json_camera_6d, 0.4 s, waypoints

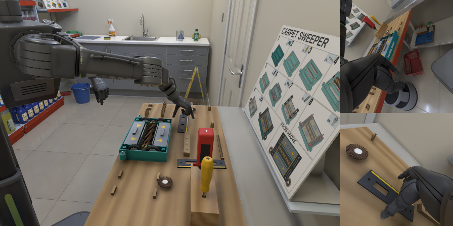R 69 18 1110, -1 90 44, 99 6 -10, 61, tips 13 -11 103, 12 89 104, 5 37 62, -9 34 55, -18 34 49. L -344 -55 1087, -2 90 44, -65 -34 68, 12, tips 13 -22 104, 13 -57 105, 5 -37 63, -8 -34 55, -18 -33 50. Base. Camera 548, 1 -90 -44
{"right": {"position": [0.069, 0.018, 1.110], "rotation": [0.122, -0.437, 0.891, 0.992, 0.064, -0.104], "gripper": 0.061, "thumb": [0.013, -0.011, 0.103], "index": [0.012, 0.089, 0.104], "middle": [0.005, 0.037, 0.062], "ring": [-0.009, 0.034, 0.055], "little": [-0.018, 0.034, 0.049]}, "left": {"position": [-0.344, -0.055, 1.087], "rotation": [-0.763, 0.272, -0.586, -0.646, -0.344, 0.682], "gripper": 0.012, "thumb": [0.013, -0.022, 0.104], "index": [0.013, -0.057, 0.105], "middle": [0.005, -0.037, 0.063], "ring": [-0.008, -0.034, 0.055], "little": [-0.018, -0.033, 0.050]}, "base": [0.000, 0.000, 0.000]}

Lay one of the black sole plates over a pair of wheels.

{"right": {"position": [0.069, 0.023, 1.113], "rotation": [0.122, -0.437, 0.891, 0.992, 0.064, -0.104], "gripper": 0.038, "thumb": [0.013, 0.003, 0.097], "index": [0.012, 0.072, 0.095], "middle": [0.005, 0.037, 0.062], "ring": [-0.009, 0.034, 0.055], "little": [-0.017, 0.033, 0.050]}, "left": {"position": [-0.344, -0.055, 1.087], "rotation": [-0.763, 0.272, -0.586, -0.646, -0.344, 0.681], "gripper": 0.011, "thumb": [0.013, -0.023, 0.104], "index": [0.012, -0.057, 0.105], "middle": [0.005, -0.037, 0.063], "ring": [-0.008, -0.034, 0.055], "little": [-0.018, -0.033, 0.050]}, "base": [0.000, 0.000, 0.001]}
